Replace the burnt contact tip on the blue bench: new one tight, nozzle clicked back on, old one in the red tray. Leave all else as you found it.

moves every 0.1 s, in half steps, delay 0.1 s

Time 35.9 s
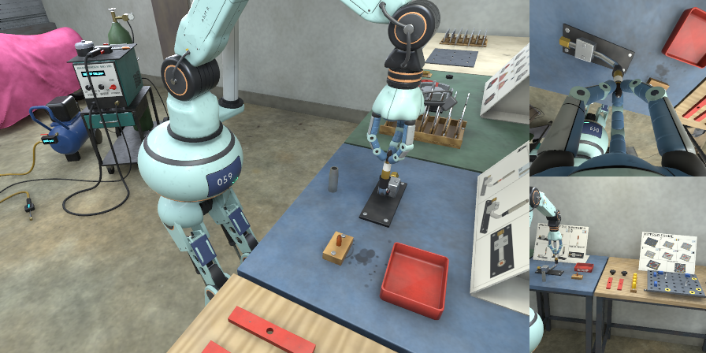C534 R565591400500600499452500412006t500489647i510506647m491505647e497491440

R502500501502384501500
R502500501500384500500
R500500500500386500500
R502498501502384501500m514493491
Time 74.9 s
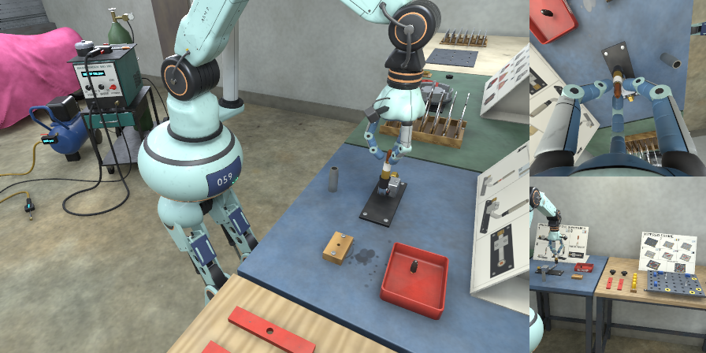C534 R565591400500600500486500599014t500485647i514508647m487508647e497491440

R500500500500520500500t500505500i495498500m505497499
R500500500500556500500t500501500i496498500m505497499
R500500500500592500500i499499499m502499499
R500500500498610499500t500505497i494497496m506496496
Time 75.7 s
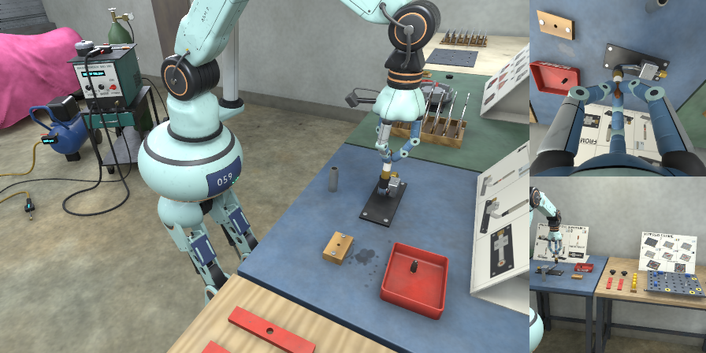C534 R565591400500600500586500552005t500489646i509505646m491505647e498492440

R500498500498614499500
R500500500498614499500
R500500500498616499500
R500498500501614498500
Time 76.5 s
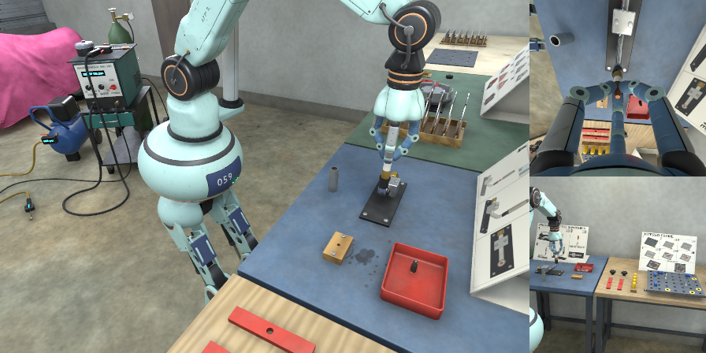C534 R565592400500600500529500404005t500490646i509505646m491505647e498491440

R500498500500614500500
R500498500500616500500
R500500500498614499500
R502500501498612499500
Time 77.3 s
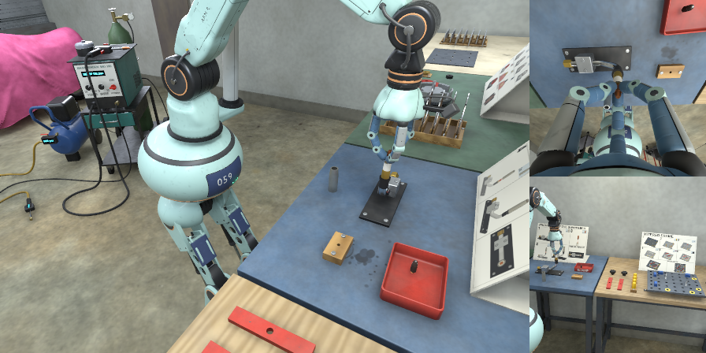C534 R565592400500600500401500486005t500490646i509506646m491505647e498492440

R500498500498604499500
R500498500500566500500
hold
R500500500500504500500t500509495i491493494m512492492
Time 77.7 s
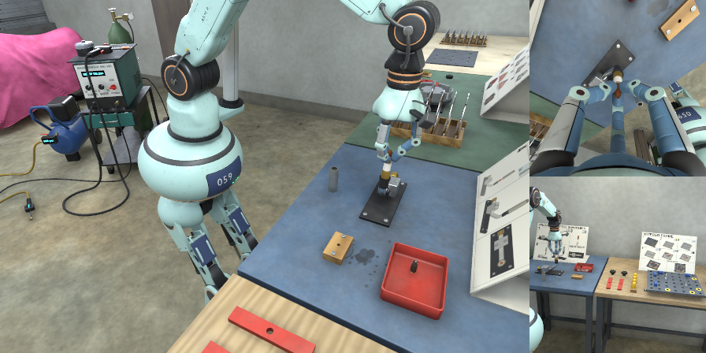C534 R565592400500600500407500536005t500490646i509506646m491505647e497491440

Rt500507497i493494496m510493494
Rt500505498i494496497m507495496
R500498500500496500500t500502499i498499499m503498499
R500500500500492500500t500499500i500501500m499501500
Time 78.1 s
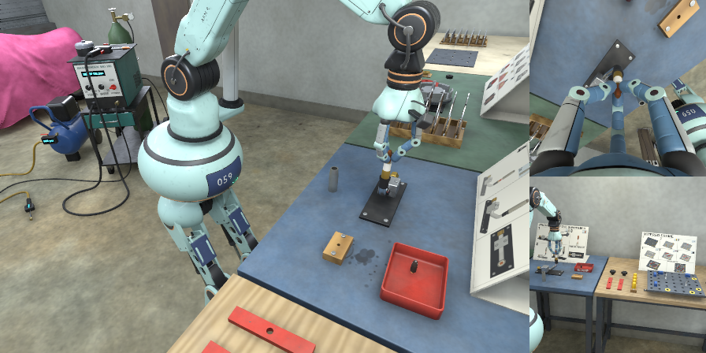C534 R565591400500600500406500535006t500489647i510506646m491505647e497491440

R500500500500488500500t500497500i502502500m497502500
R500500500500476500500t500495499i504502499m496502499
R500500500500438500500t500495499i505502499m495503499
R500500500500400500500t500497500i503501500
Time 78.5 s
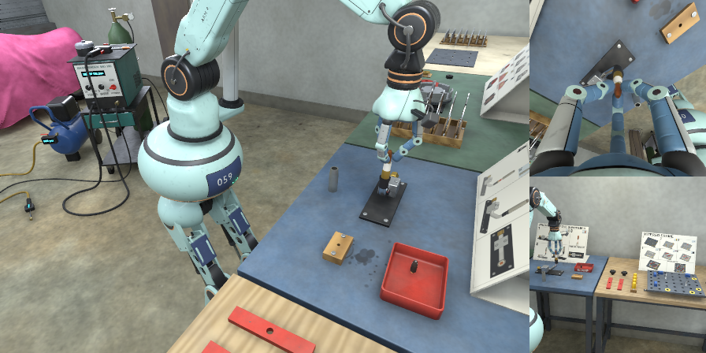C534 R565591400500600500401500510014t500484646i513508646m487507646e497491440

R500500500500386500500
R500500500500384500500
R500500500500378500500
R500500500502380501500
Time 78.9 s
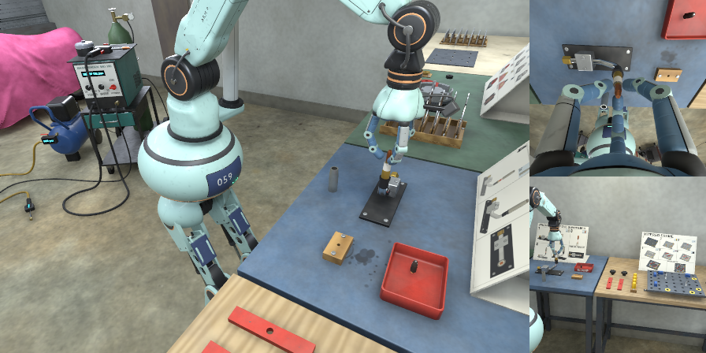C534 R565591400501600500428500431018t500483646i515508646m485509646e497491440

R500500500501380503500m501500500
R500500500500380500500
R500500500500380500500
R500500500502380501500
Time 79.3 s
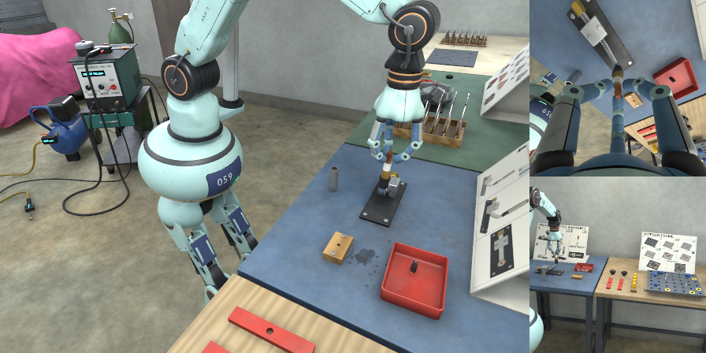C534 R565591400500600500520499402018t500483647i515508646m485509646e497491440

R500500500502382501500
R500500500502378501500
R500500500500382500500
R500500500500382500500
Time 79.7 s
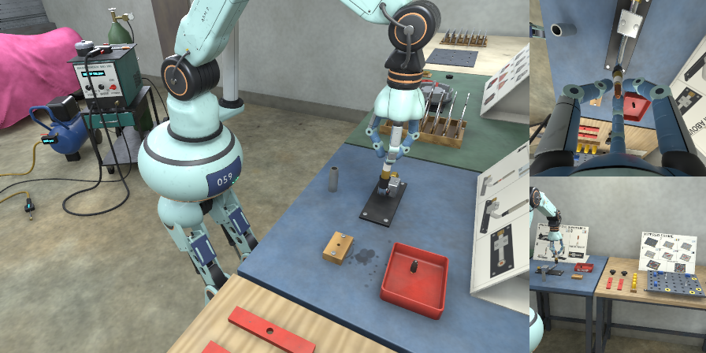C534 R565591400500600500584500445018t500483647i515508646m486509646e497491440

R500500500502380501500
R500500500502378501500
R500500500500380500500
R500500500500380500500
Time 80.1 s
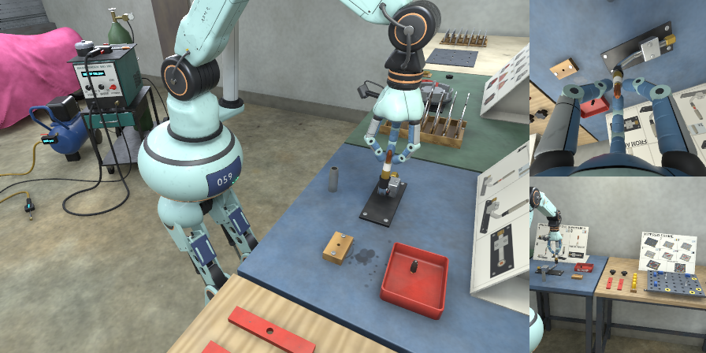C534 R565591400500600500595500532018t500483647i515508646m486509646e497491440

R500500500500382500500
R500500500500380500500
R500500500500380500500
R500500500499384502500
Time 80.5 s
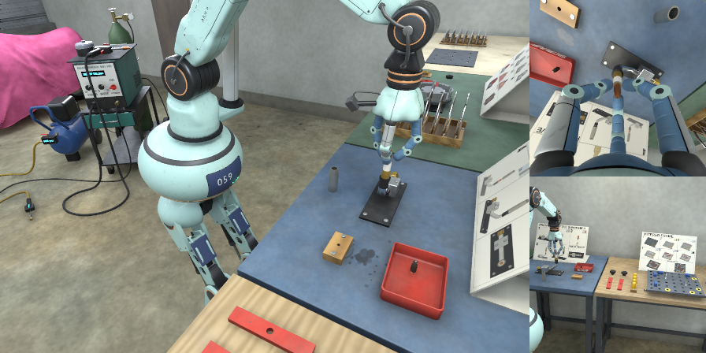C534 R565591400501600500535500594018t500483647i515508646m486509646e497491440

R500500500499408502500
R502500501500436500500
R500500500500466500500
hold
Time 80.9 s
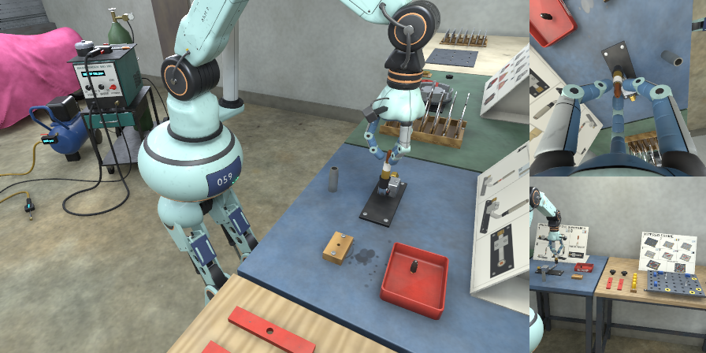C534 R565592400500600500485500599018t500483647i515508646m486509646e497491440

hold
hold
R501500498500504500500t500505500i497498500m503498500
R501500498500506500500
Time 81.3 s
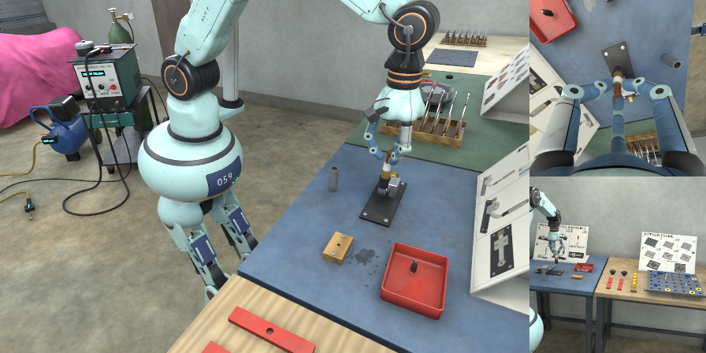C534 R565591400500600499486501599016t500484647i514508646m486509646e497491440

R500500500500510500500t500505500i496498500m503497500
R500500500500520500500t500505500i496498500m503497500
R500500500500556500500t500505500i496498500m503498500
R500500500500592500500t500500499i500501500m504498500
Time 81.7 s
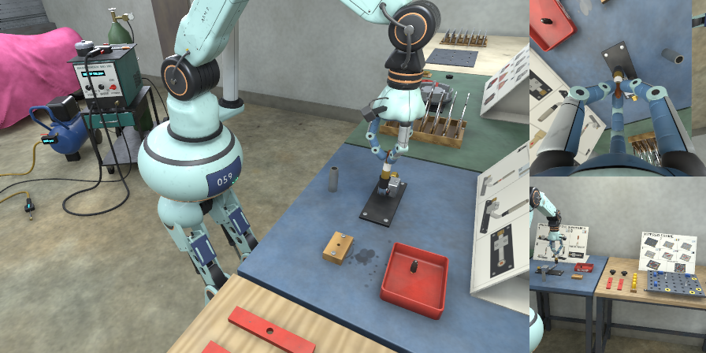C534 R565591400500600500507500600008t500489647i511506647m489506647e498491440

R501500503500610500500t500503498i496498498m503498498
R501500503500616500500t500507496i491495495m508495495
R500500500500614500500t500512494i486492492m512493492
R500500500498614499500t500512494
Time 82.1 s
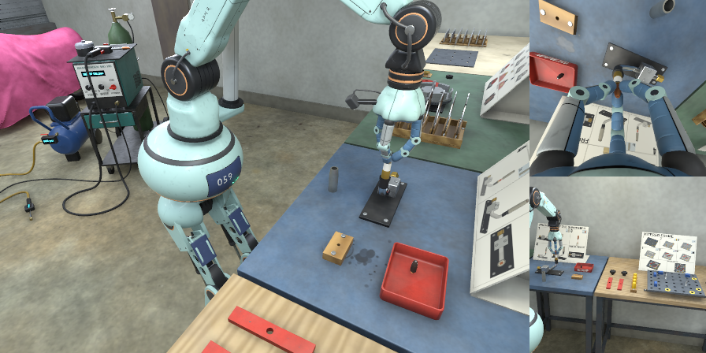C534 R565592400500600500579500562005t500489647i510505646m490505646e498492440

R500500500498616499500
R500500500498614499500
R502500501500616500500
R502498501501614498500
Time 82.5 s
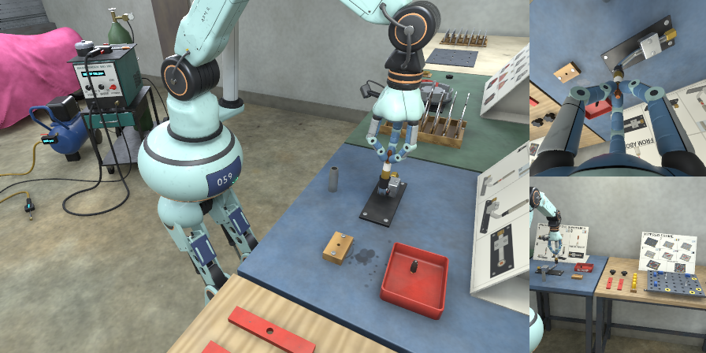C534 R565592400500600500595500469005t500490646i509505646m490505646e498492440

R500498500499612497500
R500500500498612499500
R501500498500616500500
R501498498500614500500
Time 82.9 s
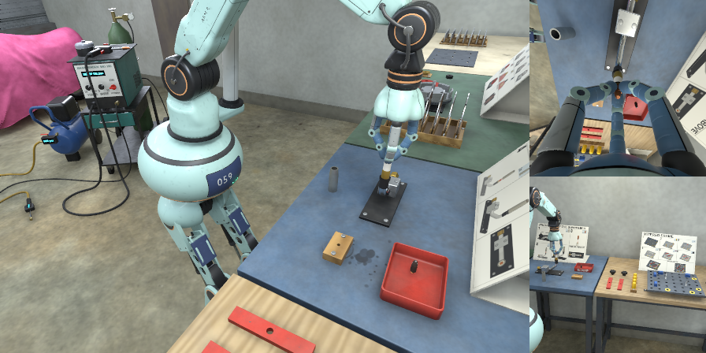C534 R565592400500600500539500408005t500490646i509505646m490505646e498492440

R500500500498616499500
R500500500498614499500
R500498500500616500500
R501500498500614500500i489492493m512494493
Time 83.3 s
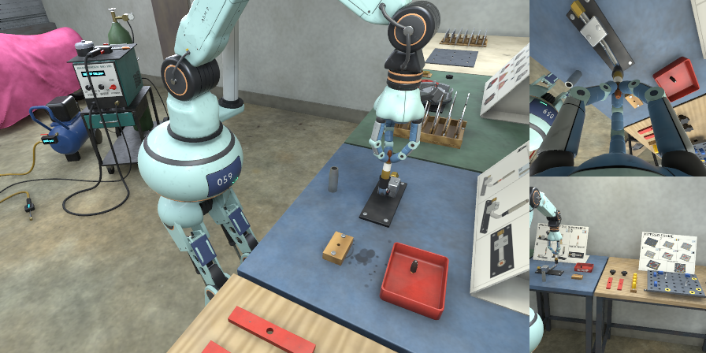C534 R565592400500600500466500406005t500490646i509505646m490505646e498492440

R500500500498614499500
R500498500498612499500
R500500500500614500500
R500500500500614500500
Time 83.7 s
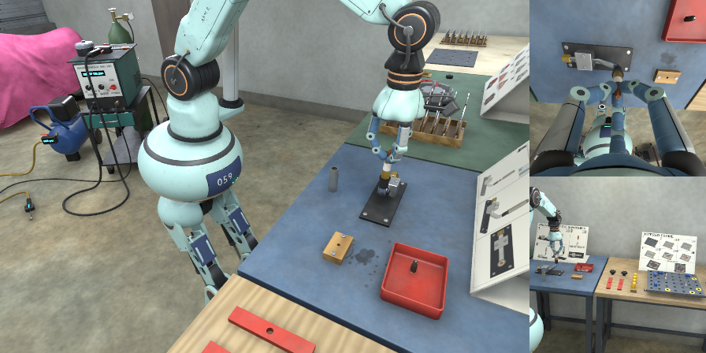C534 R565592400500600500406500465005t500490646i509505646m490505646e498492440

R500498500500614500500
R500500500498608499500
R500500500499566502500
R500498500500524500500i489491493
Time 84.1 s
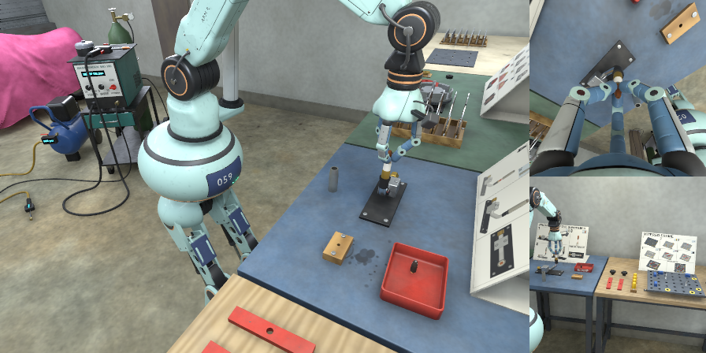C534 R565592400500600500407500535005t500490646i509505646m491505646e498492440

hold
hold
R500500500499496502500t500508496i492493494m509495495
R500500500499492502500t500503498i497498498m503498498
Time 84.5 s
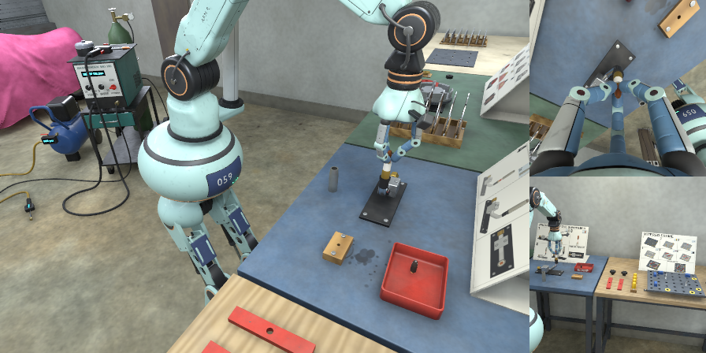C534 R565592400500600500407500535005t500490646i509505646m490505646e498492440

R500498500500486500500t500499500i501501500m499501500
R500498500501476498500t500497500i503501500m497502500
R500500500500440500500t500495500i504502500m496503500
R500500500502400501500m497502500
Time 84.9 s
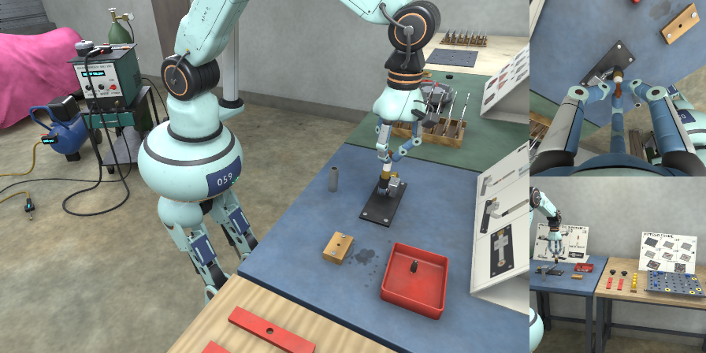C534 R565592400500600500401500511011t500487646i512507646m488507646e497491440

R500500500502384501500t500497500
R500500500500382500500t500498500
R500500500500380500500i501501500
R500500500502378501500
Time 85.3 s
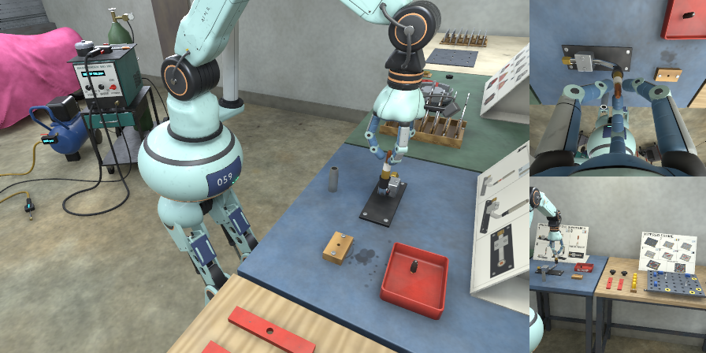C534 R565592400500600500428500431017t500483646i514508646m486508646e498491440

R500500500502380501500
R500500500500380500500
R500500500500380500500
R500500500502378501500
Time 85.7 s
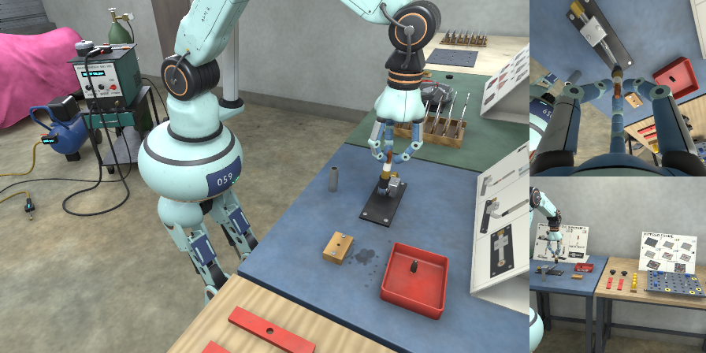C534 R565592400500600500510500400017t500483646i514509646m486508646e498491440

R500500500502380501500
R500500500500378500500
R500500500500378500500
R500500500502382501500
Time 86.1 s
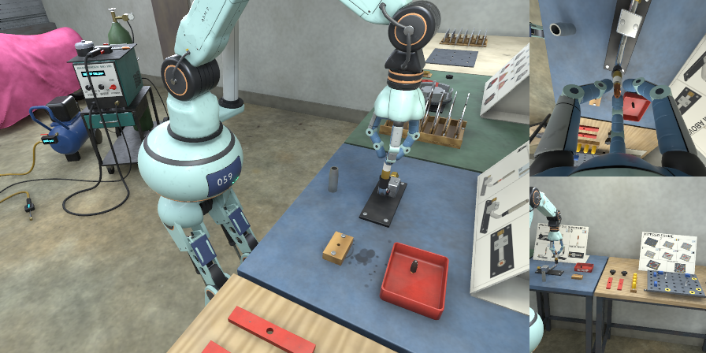C534 R565592400500600500584499446017t500483646i514509646m486508646e497491440

R500500500502384501500
R500500500500382500500
R500500500500382500500
R500500500500382500500
